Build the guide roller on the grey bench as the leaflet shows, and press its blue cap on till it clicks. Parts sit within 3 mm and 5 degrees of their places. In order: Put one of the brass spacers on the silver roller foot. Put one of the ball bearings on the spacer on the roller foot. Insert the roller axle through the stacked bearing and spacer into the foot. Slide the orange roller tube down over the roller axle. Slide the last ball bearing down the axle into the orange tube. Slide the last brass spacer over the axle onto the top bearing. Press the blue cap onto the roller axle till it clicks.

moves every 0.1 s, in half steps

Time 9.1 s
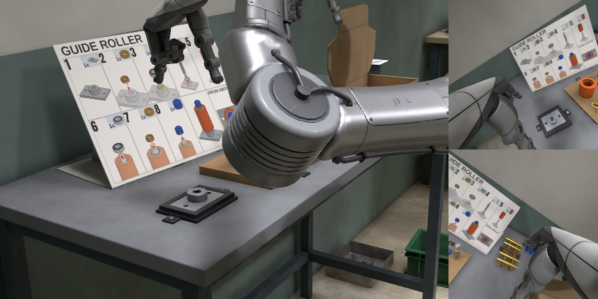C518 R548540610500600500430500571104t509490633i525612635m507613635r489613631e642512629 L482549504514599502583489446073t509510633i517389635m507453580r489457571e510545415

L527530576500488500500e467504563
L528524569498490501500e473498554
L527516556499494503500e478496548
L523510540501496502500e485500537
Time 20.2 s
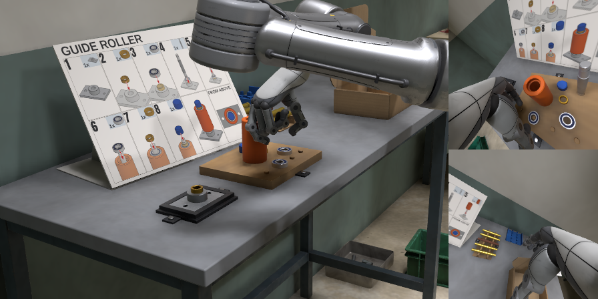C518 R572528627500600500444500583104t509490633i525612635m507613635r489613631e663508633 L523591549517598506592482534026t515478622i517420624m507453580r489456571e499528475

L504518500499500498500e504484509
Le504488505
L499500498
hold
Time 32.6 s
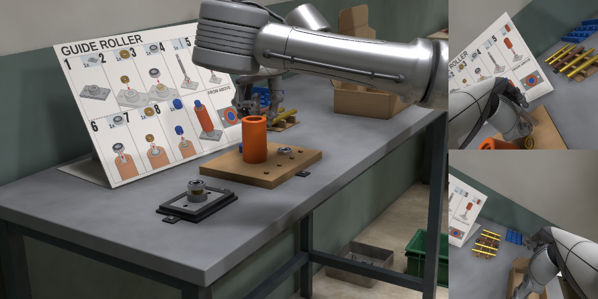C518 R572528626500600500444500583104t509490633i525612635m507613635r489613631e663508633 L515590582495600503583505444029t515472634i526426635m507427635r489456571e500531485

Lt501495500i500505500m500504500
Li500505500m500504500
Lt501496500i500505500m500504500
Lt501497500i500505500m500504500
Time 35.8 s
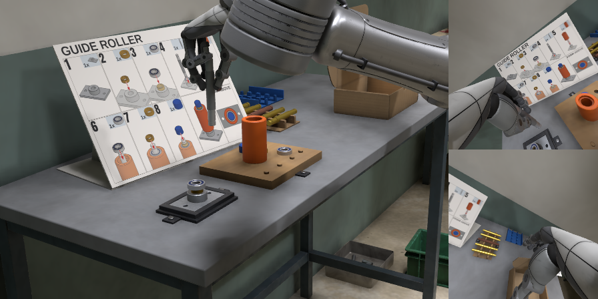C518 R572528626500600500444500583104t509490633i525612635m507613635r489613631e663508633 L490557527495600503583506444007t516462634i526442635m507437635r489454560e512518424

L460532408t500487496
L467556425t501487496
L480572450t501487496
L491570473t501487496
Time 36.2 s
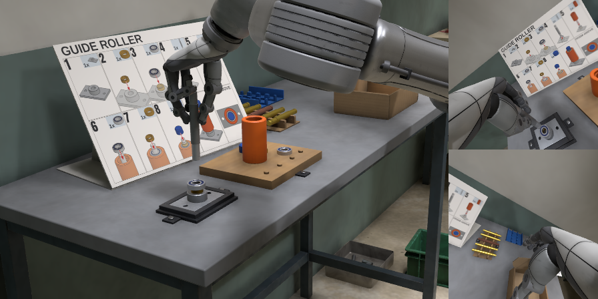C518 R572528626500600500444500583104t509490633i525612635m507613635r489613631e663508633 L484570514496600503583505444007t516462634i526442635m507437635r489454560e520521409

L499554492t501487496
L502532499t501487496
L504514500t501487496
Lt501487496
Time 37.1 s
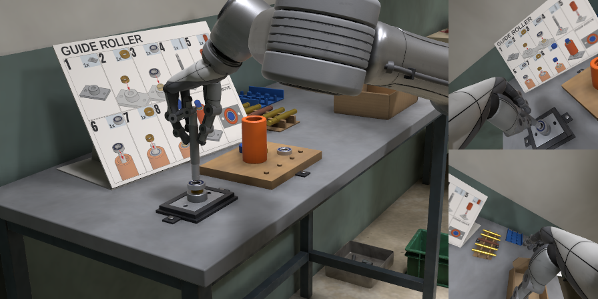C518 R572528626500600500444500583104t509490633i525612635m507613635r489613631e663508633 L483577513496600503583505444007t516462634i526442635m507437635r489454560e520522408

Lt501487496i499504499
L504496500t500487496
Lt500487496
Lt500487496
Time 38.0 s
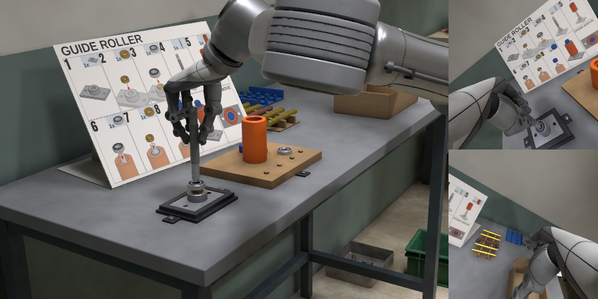C518 R572528626500600500444500583104t509490633i525612635m507613635r489613631e663508633 L483577513495600504583506444007t517462634i526441635m507437635r489454560e520522408

L504506500503500501500t500487496
L503508501t500487496i498505498
L503508501t500487496
L503506501t500487496
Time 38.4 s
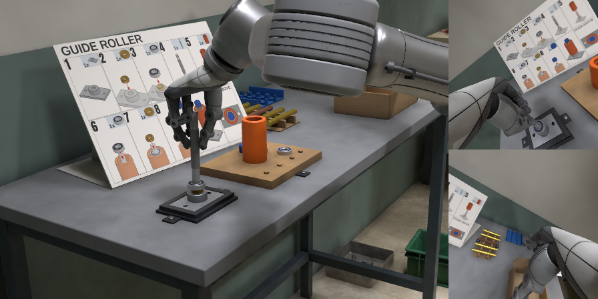C518 R572528626500600500444500583104t509490633i525612635m507613635r489613631e663508633 L484579514495600505583507444007t516462634i525441635m507437635r489454560e520522408

L504508500t500487496
L504508500t500487496
L504510498t500487496
L502510499t500487496
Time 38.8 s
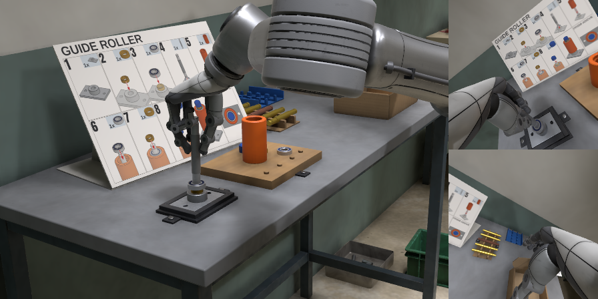C518 R572528626500600500444500583104t509490633i525612635m507613635r489613631e663508633 L484582514495600505583507444007t516462634i525441635m507437635r489454560e520523408

L502512499t500487496
L503514501t500487496
L503514501t500487496
L502514499t500487496
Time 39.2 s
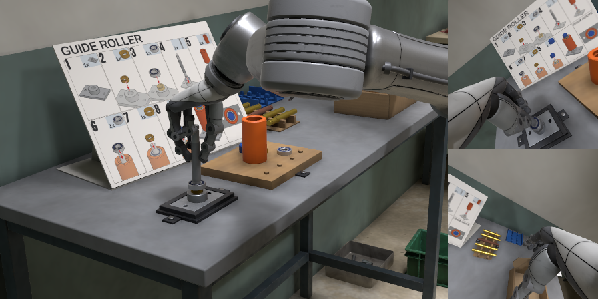C518 R572528626500600500444500583104t509490633i525612635m507613635r489613631e663508633 L484585514495600505583507444007t516462634i525441635m507437635r489454560e519524408

L502506499t500487496
Lt499487496i499504498
Lt499487496
Lt499487496
Lt499487496
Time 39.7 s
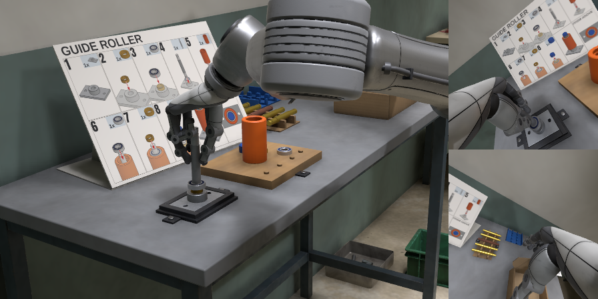C518 R572528626500600500444500583104t509490633i525612635m507613635r489613631e663508633 L484586514495600505583507444007t517462634i525441635m507437635r489454560e519524408

Lt499487496
Lt499494498i500502499m500504498
Lt500501500i500501500m500501500
Li500499500m500499500
L504496498
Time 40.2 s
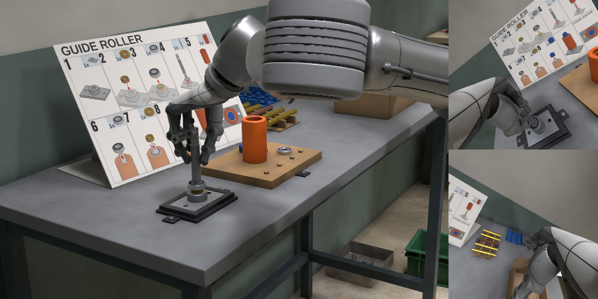C518 R572528626500600500444500583104t509490633i525612635m507613635r489613631e663508633 L484586514495600505583507444009t516464634i526440635m507436636r489454560e519524408

L504490498t500501500i500498500m500499500
L504480500
L503464501t499505500i500495500m500495500r500500501
L502448499t499508500i500490500m500492499r500502505
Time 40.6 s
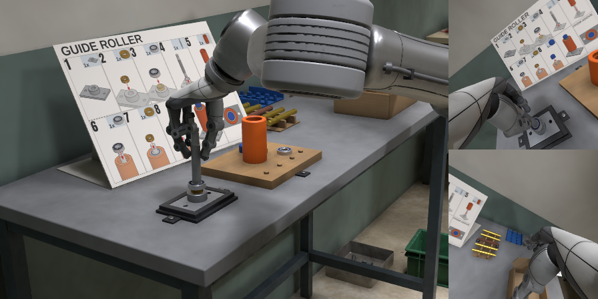C518 R572528626500600500444500583104t509490633i525612635m507613635r489613631e663508633 L484582514495600505583507444014t516466634i526437635m507434636r489454560e520523408

L503432501t498510500i500487500m500490500r500503507
L506414504t498510500i500487500m500490500r500502507
L515412522t498511500i500488500m500490500r500501506
L530426548t498511500i500489500m500489500e470484549
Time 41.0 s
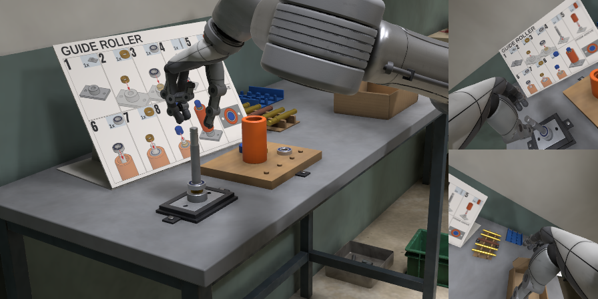C518 R572528626500600500444500583104t509490633i525612635m507613635r489613631e663508633 L485567515495600505583507444041t514478634i526421635m507421635r489457569e520521409

L544452571497500499500t498511500i500489500m500490500
L554476584497500497500t499506500i500493500m500493500r500500501
L557494587497500497500
L556496589497502497500
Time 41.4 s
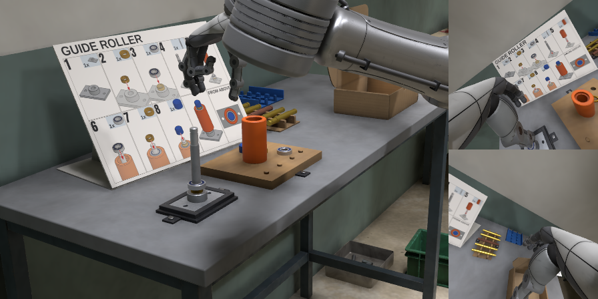C518 R572528626500600500444500583104t509490633i525612635m507613635r489613631e663508633 L494560531497600503583504444061t512488634i526411635m507411635r489457571e511518425

L558498589
L558498589498500496500e469488610
L555502588498500496500
L554508586497500497500
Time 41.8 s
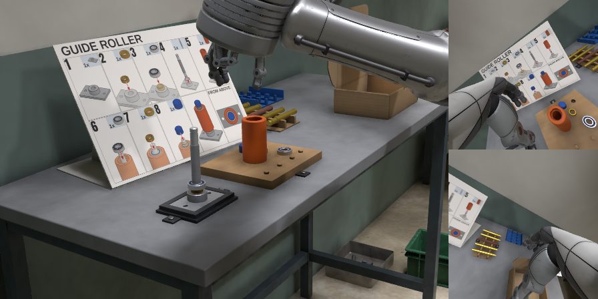C518 R572528626500600500444500583104t509490633i525612635m507613635r489613631e663508633 L506561550499600501583501444061t512488634i526411635m507410635r489457571e504516448

L545528568
L527552539
L512560513
L504550498
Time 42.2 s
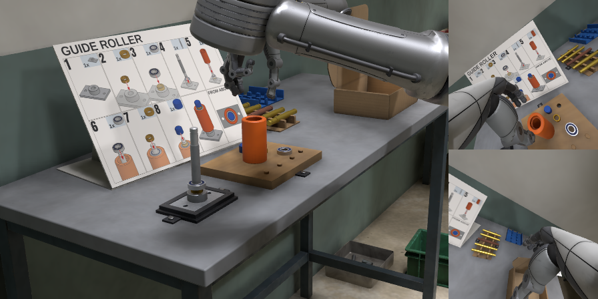C518 R572528627500600500444500583104t509490633i525612635m507613635r489613631e663508633 L512570560500600500583500444061t512488634i526411635m507410635r489457571e501520461

L501530497
L502514499
hold
hold
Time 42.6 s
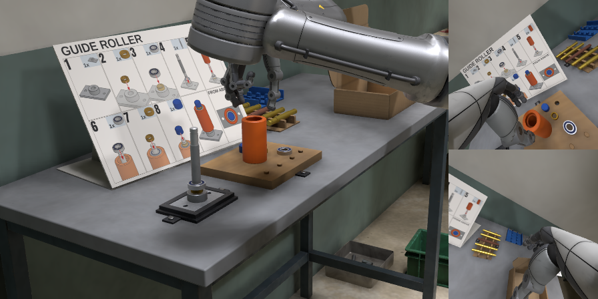C518 R572528626500600500444500583104t509490633i525612635m507613635r489613631e663508633 L512574560500600500583500444061t512488634i526411635m507410635r489457571e500522461

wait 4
L501498497
hold
hold
hold
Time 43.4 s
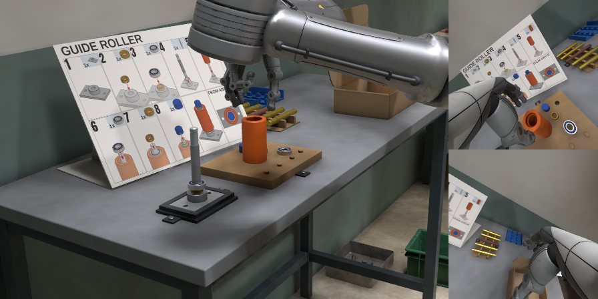C518 R572528626500600500444500583104t509490633i525612635m507613635r489613631e663508633 L512574560500600500583500444061t512488634i526411635m507410635r489457571e500522461

L501516497
L500534496e496514502
L500544496
L500542496
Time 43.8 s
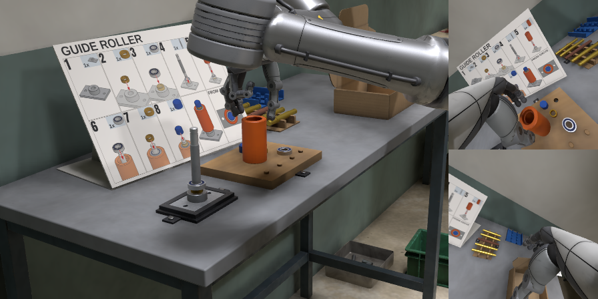C518 R572528626500600500444500583104t509490633i525612635m507613635r489613631e663508633 L512580559500600500583500444061t512488634i526411635m507410635r489457571e500524461

L501534497
L502522499
L502510499
hold
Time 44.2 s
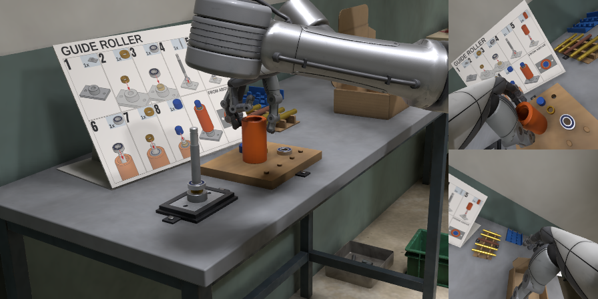C518 R572528626500600500444500583104t509490633i525612635m507613635r489613631e663508633 L511585559500600500583500444061t512488634i526411635m507410635r489457571e499528461

hold
Lt501496500i500502500m500502500
Lt501493500i500505500m500505500
Li500505500m500505500
Lt501496500i500505500m500505500
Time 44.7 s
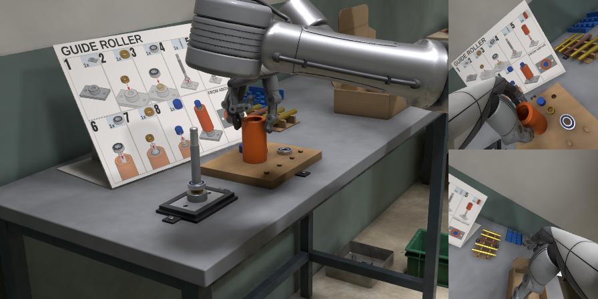C518 R572528626500600500444500583104t509490633i525612635m507613635r489613631e663508633 L511585559500600500583500444051t513482634i526415635m507415635r489457571e499528461

Lt501496500i500505500m500505500
Li500505500m500505500
Lt501496500i500501500m500505500
Li500501500m500501500
Lt501490498i499504499m500503498r500499498
Lt501483497i499508499m500507498r500500497
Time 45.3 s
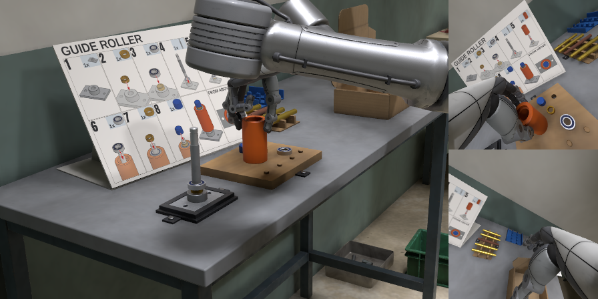C518 R572528626500600500444500583104t509490633i525612635m507613635r489613631e663508633 L511585559500600500583500444045t514479634i526419635m507419635r489457571e499528461

Lt501483497i499508499m500508498r500500497
L502490499t501483497i499510499m500509498r500500497
L502482499t501483497m500509498r500500497
L502470499t501483496r500500497
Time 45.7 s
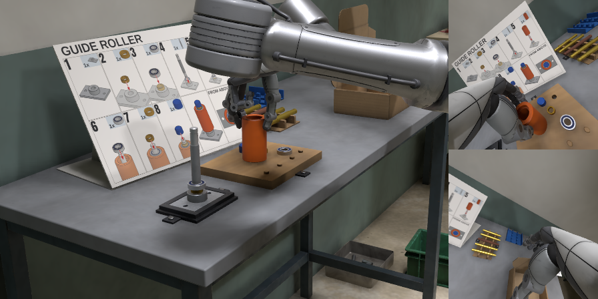C518 R572528626500600500444500583104t509490633i525612635m507613635r489613631e663508633 L511584559500600500583500444043t514478634i526419636m507420635r489456566e499527461

L501458497t501482496r500499497
L494440485t501482496r500499497
L483428468t501483496r500499497
L469430446t501483496e518466432
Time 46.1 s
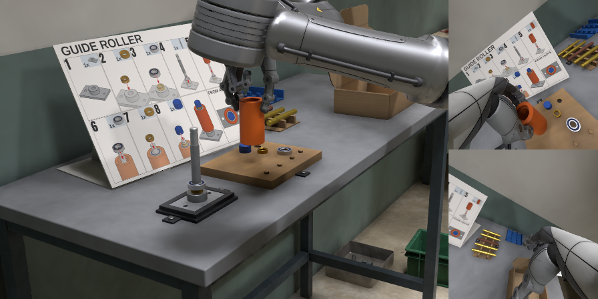C518 R572528626500600500444500583104t509490633i525612635m507613635r489613631e663508633 L510573556500600500583500444043t514478634i526419636m507420635r489455562e501522456

L459440426t501483496r500499498
L451446416t501483496
L450450415t501483496r500498499
L451450416t501483497
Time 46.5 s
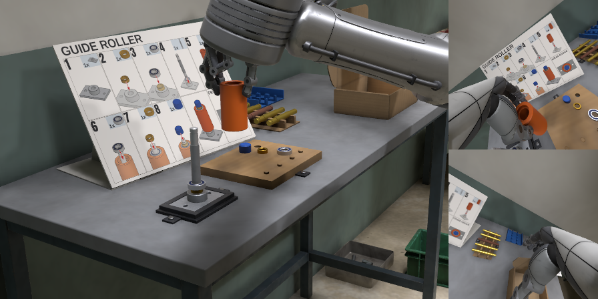C518 R572528626500600500444500583104t509490633i525612635m507613635r489613631e663508633 L501563542500600500583500444043t514478634i526419636m507420635r489454561e506518436

L451450418t501483497
L451448418t501483497
L451448418t501482497
L455456421t501482496
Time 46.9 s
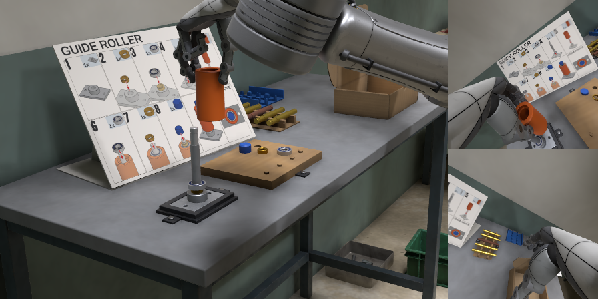C518 R572528626500600500444500583104t509490633i525612635m507613635r489613631e663508633 L489552523500600500582500443043t514479634i526420636m507420635r489453560e515517419

L459466432t501482496
L476492456t501482496
L491514482t501483497i499509498
L501518497t501483497
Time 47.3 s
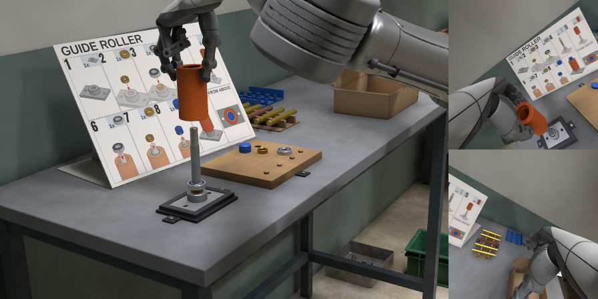C518 R572528626500600500444500583104t509490633i525612635m507613635r489613631e663508633 L483550513500600500583500444043t514478634i526420636m507420635r489453560e519518412

L503506501t501483496
Lt501482497
Lt501482497
Lt501482497
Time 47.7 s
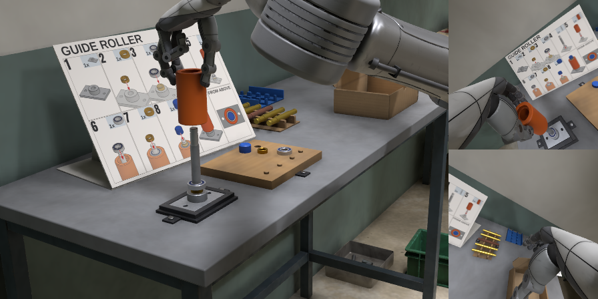C518 R572528626500600500444500583104t509490633i525612635m507613635r489613631e663508633 L483551513500600500583500444043t514479634i526420635m507420635r489453560e519518411

Lt501482496
Lt501482496
Lt501482496
Lt501482496
L504496500t501482496
Lt501482497
Lt501482497
L504498500t501482496
Lt501482496
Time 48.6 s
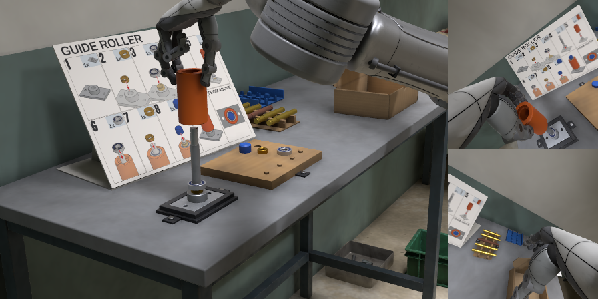C518 R572528626500600500444500583104t509490633i525612635m507613635r489613631e663508633 L483551513500600500583500444043t514479634i526420635m507420635r489453560e519518411

L504502500t502471492i498515497m500514496r500501501
L502510499t504457483i497522494m499521492
L502520499t505455482i497523493m499522491
L504526498t505455482i497525493m499524491
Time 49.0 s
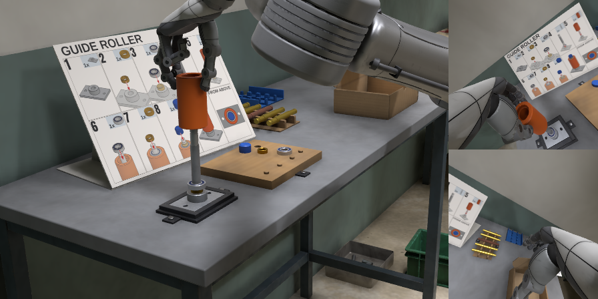C518 R572528626500600500444500583104t509490633i525612635m507613635r489613631e663508633 L483554513500600500583500444041t514477634i526420635m506420635r489454561e519518411

L504530498t505455482r500499499
L504536498t505455482
L502546499t505455481
L503560501t505455481
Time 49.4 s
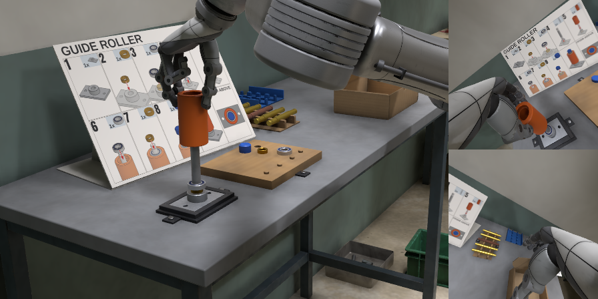C518 R572528626500600500444500583104t509490633i525612635m507613635r489613631e663508633 L483562513500600500583500444041t514477634i526420635m506420635r489453560e520520410

L504566500t504455481
L504564498t504455482
L504552498t504455482
L502536499t504455482
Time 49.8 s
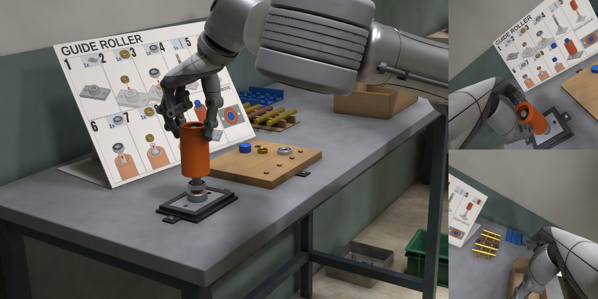C518 R572528626500600500444500583104t509490633i525612635m507613635r489613631e663508633 L483576513500600500583500444041t514477634i526420635m506420635r489453560e519522410

L503524501t504455482
L504520500t504455482
L504516500t504455482
L504518498t504455482
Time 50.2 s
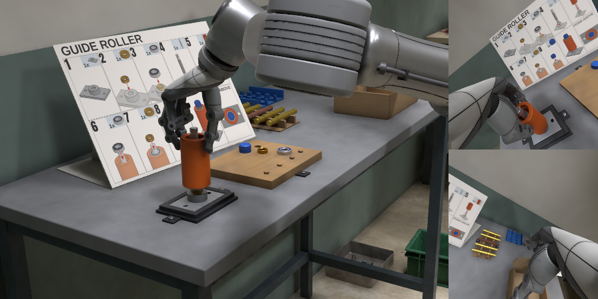C518 R572528626500600500444500583104t509490633i525612635m507613635r489613631e663508633 L483580513500600500583501444041t514477634i526420635m506420635r489453560e519523410

L502522499t504455482
L502526499t504455482
L502524499t504455482m500523492
L502524499t505454482
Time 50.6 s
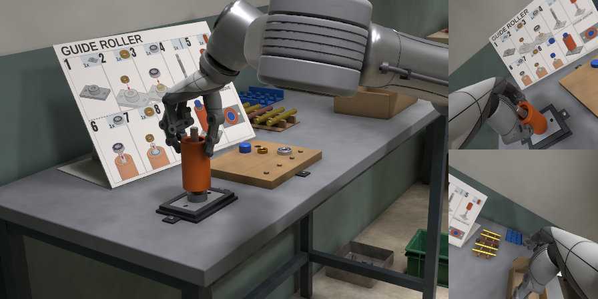C518 R572528626500600500444500583104t509490633i525612635m507613635r489613631e663508633 L483581513499600501583501444041t514477634i526420635m506421635r489453560e518523410

Lt505454482
Lt505454482
Lt505454482
L502520499t502475494i499512498m500512497
L502512499t500499500i500500501m500501500
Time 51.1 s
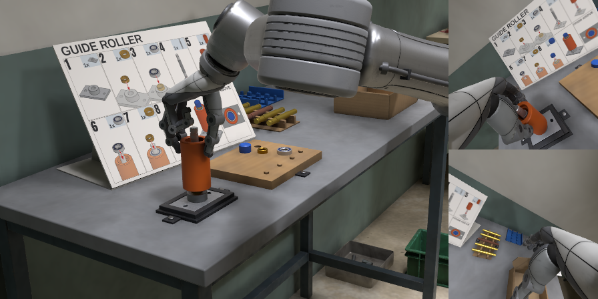C518 R572528626500600500444500583104t509490633i525612635m507613635r489613631e663508633 L483582513499600501583501444041t514478634i526420635m506421635r489453560e518523410

L502506499t500501500i500499500m500499500
L504500498
L504488498t500499500i500499500m500499500
L504480498t500499500i500499500
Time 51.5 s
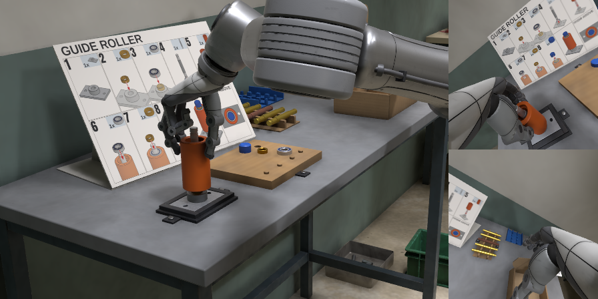C518 R571528626500600500444500583104t509490633i525612635m507613635r489613631e663508633 L483582513500600500583500444046t513481634i526418635m506419635r489453560e518523410

L504472498t500503499i500495500m500496500r500500501
L504464498t499508499i499492500m500491500r500502505
L502456499i499492500m500491500r500501505
L503446501t499504500i499496500m500496500r500501506
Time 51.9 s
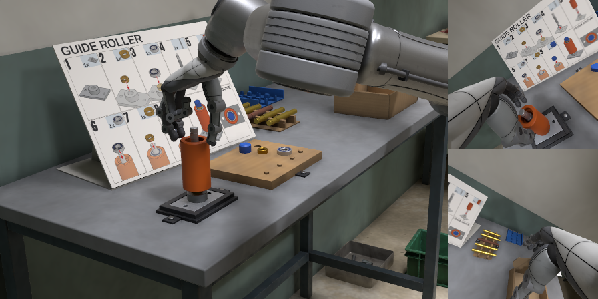C518 R572528626500600500444500583104t509490633i525612635m507613635r489613631e663508633 L483575513500600500583500444060t513487633i526411635m506410635r489454564e519522409

L503448501t500500501i500501500m500501500r500501505
L502460499r500502505
L504476498t500499500i500502500m500502500
Lr500501502
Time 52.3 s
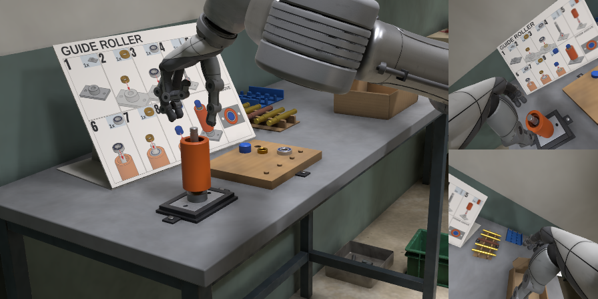C518 R572528626500600500444500583104t509490633i525612635m507613635r489613631e663508633 L483567513500600500583500444060t512487634i526411635m506411635r489456570e520521410

hold
L503498501
hold
Li500499500m500501500
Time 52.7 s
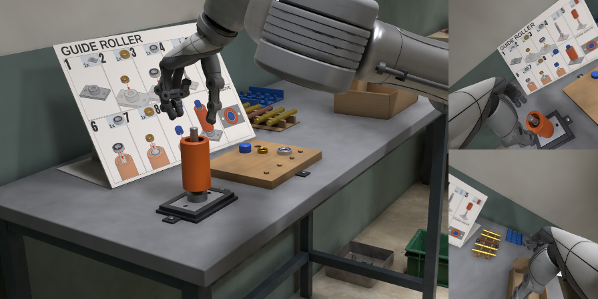C518 R572528626500600500444500583104t509490633i525612635m507613635r489613631e663508633 L483567513500600500583500444059t512487634i526412635m506412635r489457571e519521410

Lt499505501i498493501m499511497
Lt498514501i495484501m499532478
Lt497520500i494480499m500537458
Lt497517498i493485497m501524454
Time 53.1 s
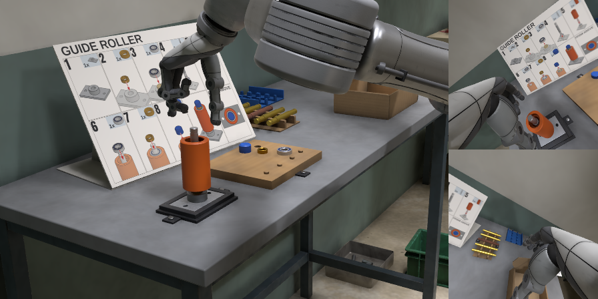C518 R572528626500600500444500583104t509490633i525612635m507613635r489613631e663508633 L483567513500600500583500444065t510501635i521395636m505445611r489457571e519521410

Lm501508471
hold
Lm500501496
hold
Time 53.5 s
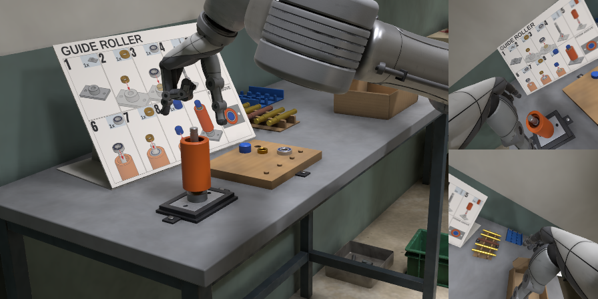C518 R572528626500600500444500583104t509490633i525612635m507613635r489613631e663508633 L483567513500600500583500444074t509510633i516388634m506453581r489457571e519521410

hold
L511502511499502498500t501494501i500509502e493494514
L523508525t502490501i500513502
L538514545497504497500t502489501i500514501
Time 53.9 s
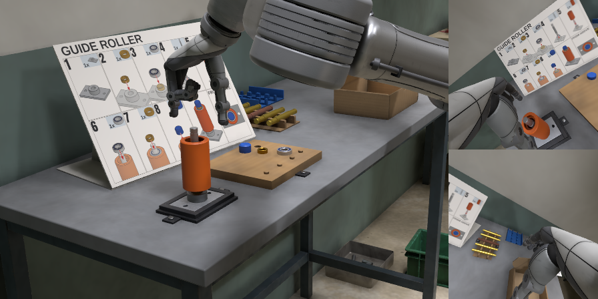C518 R572528626500600500444500583104t509490633i525612635m507613635r489613631e663508633 L486568517501600500582499443060t510502634i516399636m506453580r489457571e518520412

L549522558496506495500t502490500i500511498
L557524570496508495500t502490497i500510494
L561526575496508495500t502490494i500510492
L563528576496506495500t502490491i500509490
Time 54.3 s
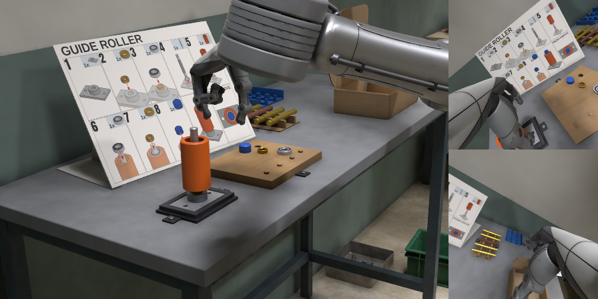C518 R572528626500600500444500583104t509490633i525612635m507613635r489613631e663508633 L497574531504600496579494439039t513488630i516414628m506453580r489457571e510521425

L566528577496506495500t503490491i500504495
L564528578496508495500t501496495i500504497e465504599
L563526576495508493500t500498497i500503499
L563526576495506493500
